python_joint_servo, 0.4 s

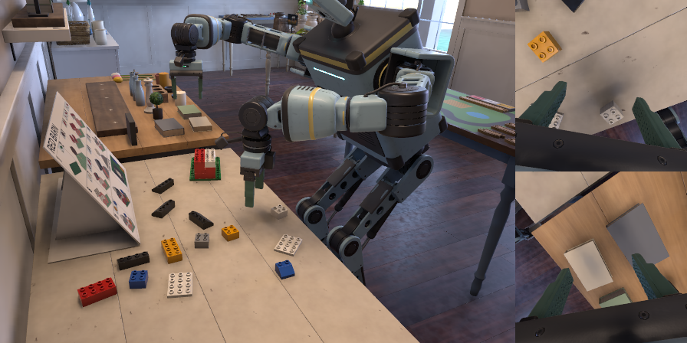R joints 141 49 -103 92 102 -90 -30, 559 -304 178, 1 1 -100, 95 -32 0, 77. L joints 128 47 -101 94 -87 82 7, 560 271 77, 1 0 -100, -64 -77 0, 86. Torso joints 315. Base. Camera 936 1053 561, -39 -81 -44, -90 43 3
right.servo_j([2.462, 0.864, -1.792, 1.606, 1.774, -1.577, -0.521])
right.gripper.move(0.077)
left.servo_j([2.231, 0.814, -1.760, 1.641, -1.525, 1.431, 0.126])
left.gripper.move(0.086)
torso.move(0.315)
base.move(0.000, 0.000, 0.000)

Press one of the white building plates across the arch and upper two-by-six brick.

right.servo_j([2.459, 0.863, -1.793, 1.606, 1.773, -1.575, -0.521])
left.servo_j([2.217, 1.026, -1.780, 1.642, -1.548, 1.414, -0.202])
torso.move(0.317)
